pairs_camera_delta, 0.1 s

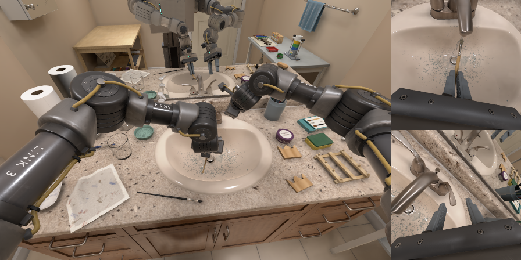R 158 -99 761, -5 6 100, 47 -88 8, 45. L 57 75 697, 13 21 97, 97 16 -17, 6. Base. Head -5 44. Camera 1463, 0 -71 -70

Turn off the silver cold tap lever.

R: position x=+0 y=+0 z=+0 | L: grip=-6
